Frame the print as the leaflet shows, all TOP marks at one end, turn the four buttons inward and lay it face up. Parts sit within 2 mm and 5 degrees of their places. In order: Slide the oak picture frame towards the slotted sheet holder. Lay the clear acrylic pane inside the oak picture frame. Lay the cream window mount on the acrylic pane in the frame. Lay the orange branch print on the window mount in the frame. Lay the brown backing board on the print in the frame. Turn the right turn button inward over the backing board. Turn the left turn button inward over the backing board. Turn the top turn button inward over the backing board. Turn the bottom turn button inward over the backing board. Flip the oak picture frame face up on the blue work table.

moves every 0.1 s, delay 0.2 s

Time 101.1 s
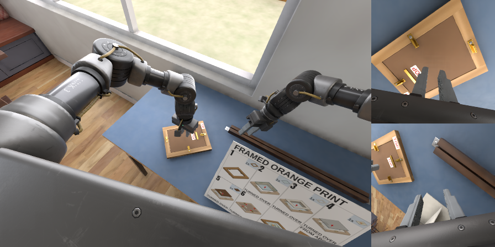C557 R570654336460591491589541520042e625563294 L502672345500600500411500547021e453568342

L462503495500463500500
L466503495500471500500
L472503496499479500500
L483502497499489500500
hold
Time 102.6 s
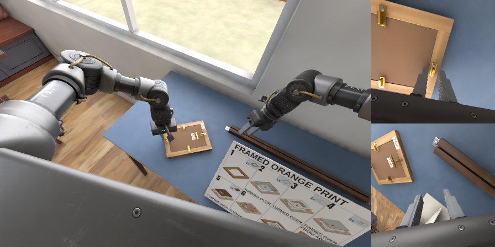C557 R570654336460591491589541520042e625563294 L480677342500600500402500478013e429575340

hold
hold
L500503500
L500504500501502500500
L501505500501512500500
L503505500500526500500
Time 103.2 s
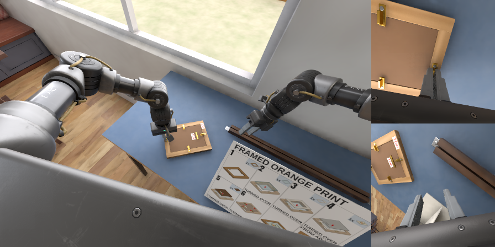C557 R570654337460591491589541520042e625563294 L480678342500600500402500478003e429575340

L504505499500541501500e513492504
L505505498500551500500
L505505497500556500500
L505505496500557500500
L504505495500556500500
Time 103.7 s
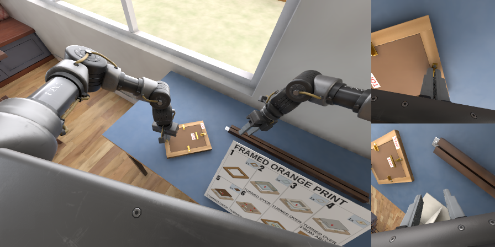C557 R570654337460591491589541520042e625563294 L482678343500600500407500537003e433572342

L503505495500554500500
L502505495500546500500e506498501
L501505496500535500500e503501500
L500503497499520500500e500503499
L499502498
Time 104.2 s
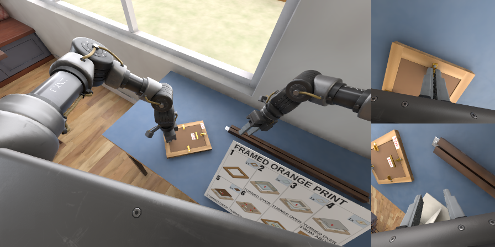C557 R570654337460591491589541520042e625563294 L484678340500600501468499595003e438568343

L496501495
L493501491500501500500
L489501484
L487501480
L484501476
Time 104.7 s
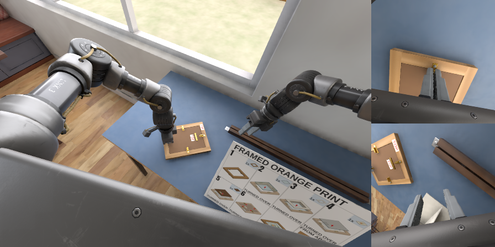C557 R570654336460591491589541520042e625563294 L483678338500600500480500598003e436569342

L483501475
L482501473
L482501472
L482501472e481513493
L482501473
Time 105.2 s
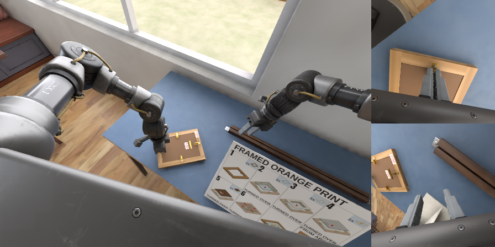C557 R570654336460591491589541520042e625563294 L475678326501600501480499598003e430570341

L482502474
L482502474
L483502474
L485502477
L488502482
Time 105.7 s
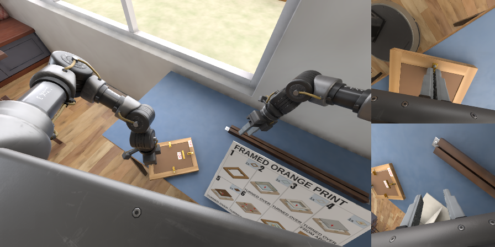C557 R570654336460591491589541520042e625563294 L467678313501600501480499598003e421575338

L491502486499500501515
L494502491
hold
hold
L500498500
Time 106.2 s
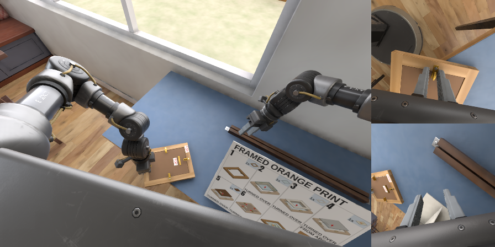C557 R570654336460591491589541520042e625563294 L462679306500600500480500598018e418578336

L500491500500500499500
L500484499499498497500
L497482496495493492500
L493484492490488487509
L488488489488485482500
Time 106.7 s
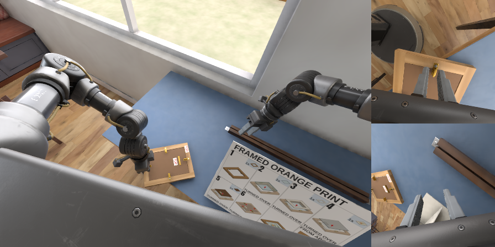C557 R570654336460591491589541520042e625563294 L462675305503600499478502598018e416576336

L484490487487484480515
L483492487487483480500
L486493489487483479507
L489495491487483479500
L490497493487483479506
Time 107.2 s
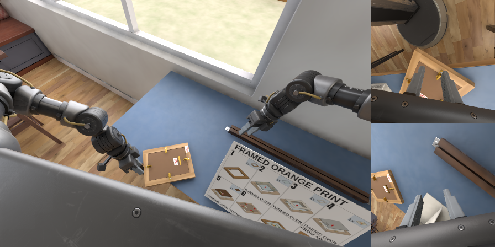C557 R570654336460591491589540520042e626563294 L456669300535592484458531585039e383571319

L492500495487483480500
L493502496487482480504
L495504497487483480500
L496506498487483480500
L497508498487483480500e501520491
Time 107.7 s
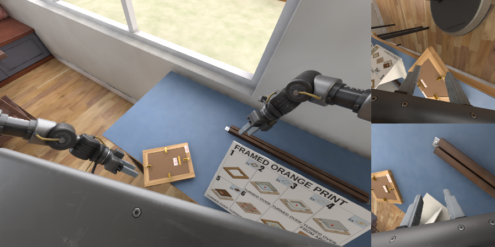C557 R570654336460591491589541520042e625563294 L452669297570569481453564561050e366570300

L497510498487483480500
L497512498487483480500
L497513498487483480500
L498513498488483480500
L500513498488483481500
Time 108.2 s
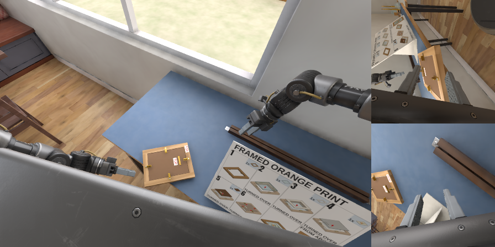C557 R570654336460591491589541520042e625563294 L450673296593537493466589531050e367581294

L502512499488483481500
L503510501488484482500
L504507501490487485500
L505504502492490489500
L504502502496493494500
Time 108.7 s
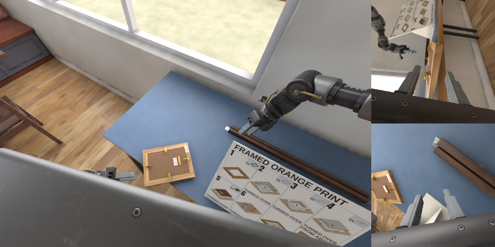C557 R570654336460591491589541520042e625563294 L450679296599507515493600506050e374605277

hold
L500500502500499500500
hold
hold
L509502503500501500495
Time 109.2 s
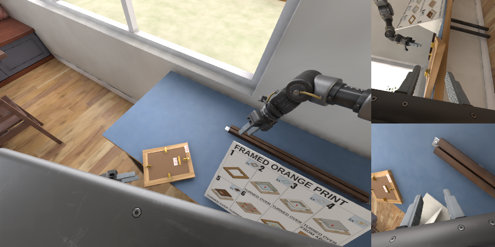C557 R570654336460591491589541520042e625563294 L451680296598500522500600500050e378612268

L517504505500501500488
L524504507
L525503506500501500496
L524502506
L521501504
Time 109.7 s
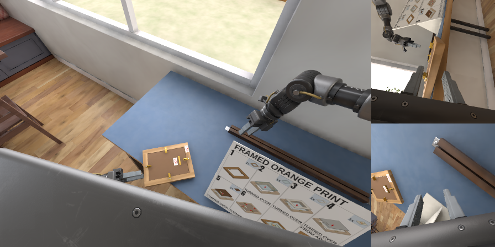C557 R570654336460591491589541520042e625563294 L457681298598500521500600500034e380614271

L513500502
hold
L500500500
L500500500500500500466
hold
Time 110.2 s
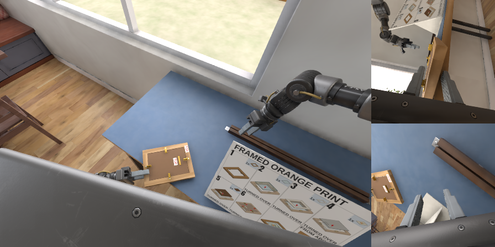C557 R570654336460591491589541520042e625563294 L464681300598500520500600500034e383615274

hold
hold
hold
hold
L500490501498499499500
L500480502496499498500
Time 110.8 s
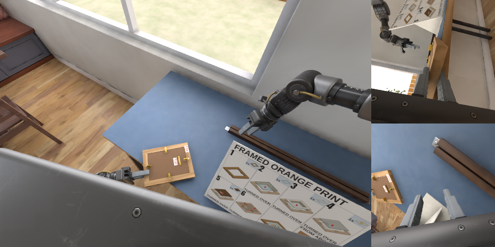C557 R570654336460591491589541520042e625563294 L464681300598500520500600500017e383615274

L502467507489496495500
L504460512482494492500
L506457518477492489500e485482503
L506459521475492488500
L507462524475492488500
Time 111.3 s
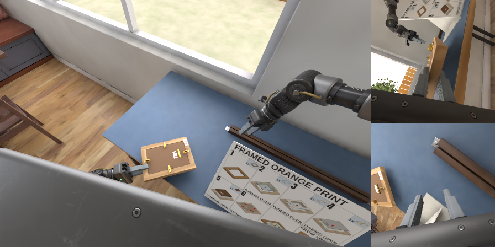C557 R570654336460591491589541520042e625563294 L465669303596500527506598480017e376608276

L507464525475492488500
L507468524475492488500
L507470523474492488500
L507474522474492488500
L506476521475492489500
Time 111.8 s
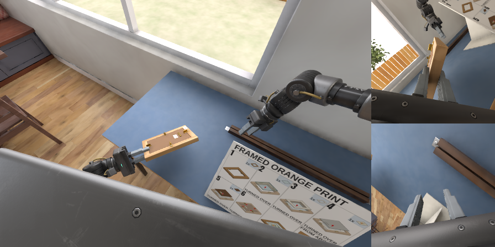C557 R570654336460591491589541520042e625563294 L469651315591499542528576442017e370600277

L505479519475492489500
L505480519475492489500
L506483518474492488500
L506484518474493489500
L505487517475493489500
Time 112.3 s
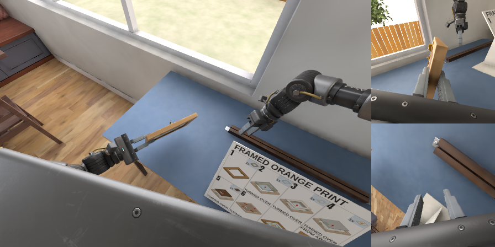C557 R570654336460591491589541520042e625563294 L472641326584507554549536420017e367595279

L504489516475492490500e500493510
L505491515474491490500
L505492514474492489500
L505494513475492489500
L504496514475492489500
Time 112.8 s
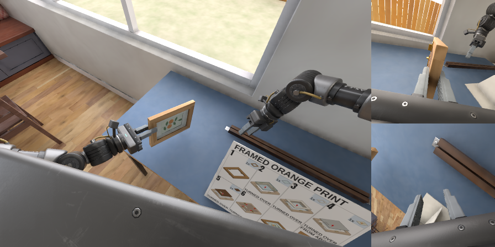C557 R570654336460591491589541520042e625563294 L474636334577521560563489423017e367591283

L505498513475492490500
L505499513474491490500
L506501513474491490500
L506503513474491490500
L506505513474491490500
